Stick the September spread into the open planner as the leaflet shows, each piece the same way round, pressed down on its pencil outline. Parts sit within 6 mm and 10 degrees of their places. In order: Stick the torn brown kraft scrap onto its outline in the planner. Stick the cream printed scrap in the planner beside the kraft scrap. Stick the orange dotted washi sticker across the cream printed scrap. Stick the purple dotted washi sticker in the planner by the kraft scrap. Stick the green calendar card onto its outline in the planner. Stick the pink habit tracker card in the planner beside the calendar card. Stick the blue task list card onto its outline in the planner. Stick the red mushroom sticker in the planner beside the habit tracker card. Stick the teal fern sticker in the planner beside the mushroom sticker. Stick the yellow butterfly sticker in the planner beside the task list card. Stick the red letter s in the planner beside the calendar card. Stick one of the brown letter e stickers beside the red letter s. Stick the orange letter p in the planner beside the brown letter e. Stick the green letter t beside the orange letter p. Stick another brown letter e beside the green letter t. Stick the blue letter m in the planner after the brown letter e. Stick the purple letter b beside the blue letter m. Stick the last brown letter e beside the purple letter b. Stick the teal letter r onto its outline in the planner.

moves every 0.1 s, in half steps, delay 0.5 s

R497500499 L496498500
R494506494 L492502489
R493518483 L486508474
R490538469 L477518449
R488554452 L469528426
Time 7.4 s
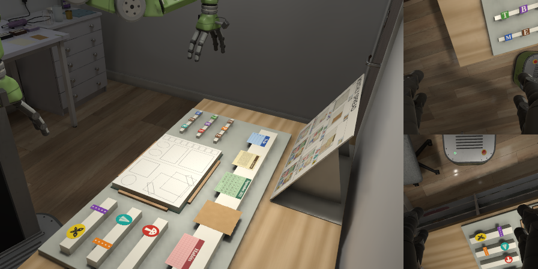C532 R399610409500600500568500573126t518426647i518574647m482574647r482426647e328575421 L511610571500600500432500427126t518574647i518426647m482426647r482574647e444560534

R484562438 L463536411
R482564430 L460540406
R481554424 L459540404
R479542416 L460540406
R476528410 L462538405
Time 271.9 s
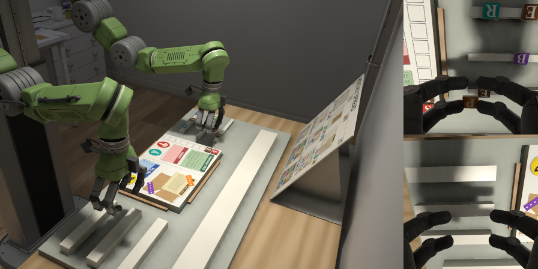C532 R462639395500600500542500591047t518469631i518532631m482532630r482469631e397592435 L515650494501600501542499591008t519513629i518489628m482484631r482516630e444598527

hold
hold
hold
hold
L499508503
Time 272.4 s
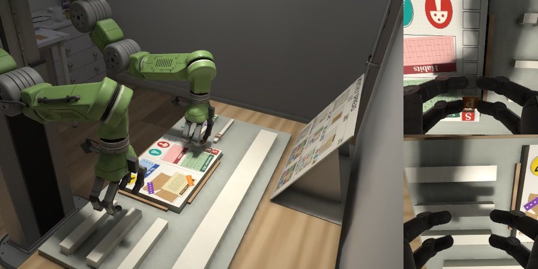C532 R461639395500600500542500591047t518469631i518532631m482532630r482469631e397592435 L505652479501600501542499591008t519513629i518489628m482484631r482516630e441599521

L499518503
L498522501
L498520501
L499512503498500501500
L499504503
hold
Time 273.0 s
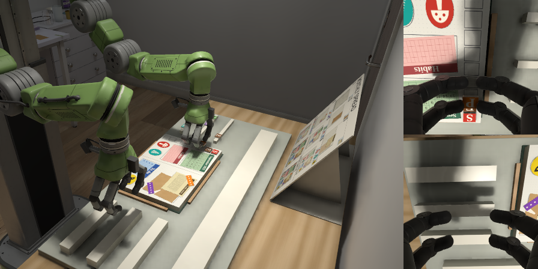C532 R461639395500600500542500591047t518469631i518532631m482532630r482469631e397592435 L505653478500600500542500591008t519513629i518489628m482484631r482516630e441599521

hold
Lr500495498
Lt500502501i500498501m500503499r500497499
Lt500506502i500493502m500498500r500502500
Lt500508501i500490502m500495500r500505500
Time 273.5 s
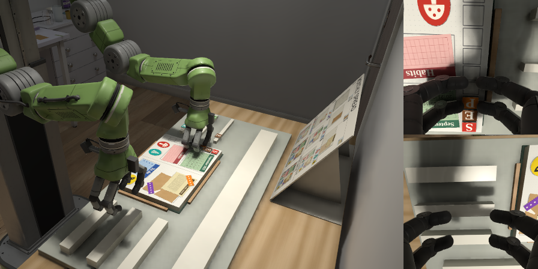C532 R461639395500600500542500591047t518469631i518532631m482532630r482469631e397592435 L505657478500600499542501591008t519513629i518489628m482484630r482516630e441600521

Lt500507501i500491502m500494501r500506501
Lm500494501
hold
hold
hold
L498494501
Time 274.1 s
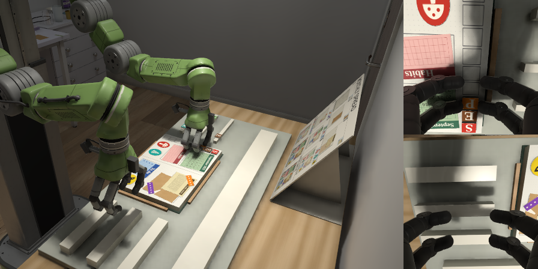C532 R461639395500600500542500591047t518469631i518532631m482532630r482469631e397592435 L505658478500600499542501591021t519519630i518482630m482482630r482519630e441600521

L498488501r500501500
L498484501
L499486503m500501500
L507490517
L511496528
L508504523
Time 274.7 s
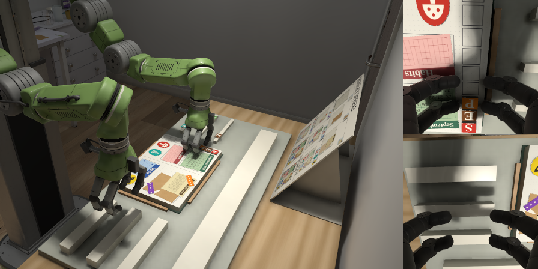C532 R461639395500600500542500591047t518469631i518532631m482532630r482469631e397592435 L505657478500600499542501591028t519522631i518479631m482478631r482522631e441600521

L503508510r500499500
L499510503
L498510501
hold
L498504501
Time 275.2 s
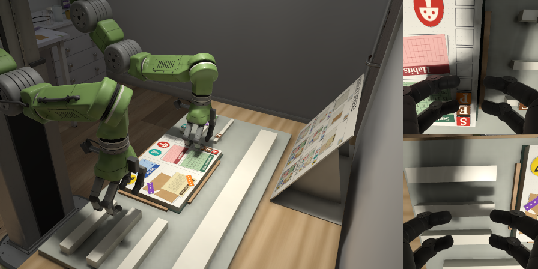C532 R461639395500600500542500591047t518469631i518532631m482532630r482469631e397592435 L506655481500600499542501591028t519522631i518479631m482478631r482522631e441600522

hold
hold
L499484507
L501468515m500498502
L507462537m500499501
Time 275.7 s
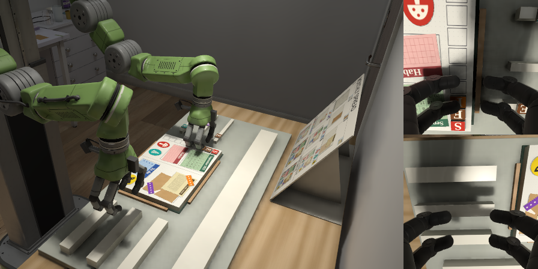C532 R461639395500600500542500591047t518469631i518532631m482532630r482469631e397592435 L507657482500600499542501591028t519522631i518479631m482479630r482522631e441600523

L509472563
L514486588
L518496604m500500499
L519502610
L520504612
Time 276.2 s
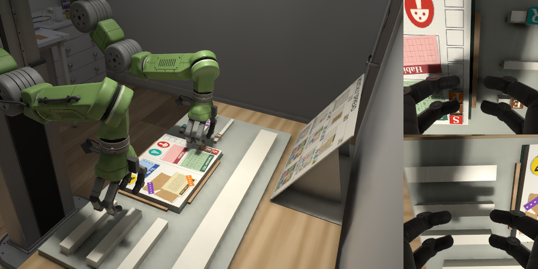C532 R462639395500600500542500591047t518469631i518532631m482532630r482469631e397592435 L507653484500600499542501591028t519522631i518479631m482478631r482521631e441600523

L521504609
L518504604
L513502582
L508502557
L504500528
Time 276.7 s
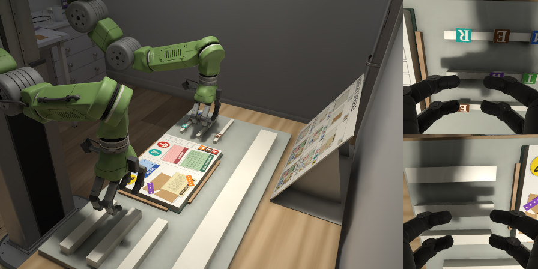C532 R461639395500600500542500591047t518469631i518532631m482532630r482469631e397592435 L512651509500600499542501591028t519522631i518479631m482478630r482521631e439601533

L500498509
hold
hold
hold
hold
